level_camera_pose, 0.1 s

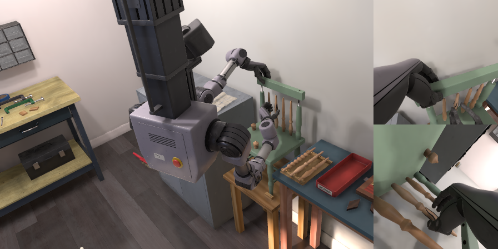R 327 982 1562, 75 0 66, -66 9 75, 30, tips 15 24 124, 23 70 125, 5 69 125, -13 70 122, -33 70 110. L 298 827 1629, 32 87 -38, -82 5 -58, 19, tips 15 -31 124, 22 -65 126, 5 -65 125, -12 -65 121, -32 -65 109. Base. Camera 1110, -9 53 84, 99 16 0
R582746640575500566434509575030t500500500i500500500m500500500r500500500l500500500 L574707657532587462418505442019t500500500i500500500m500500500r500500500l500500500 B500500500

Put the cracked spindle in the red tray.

R584746642575500566434509574030l500499500 L574707657532587462418505442004t505465484i498522492m500512496r500506498l498502500
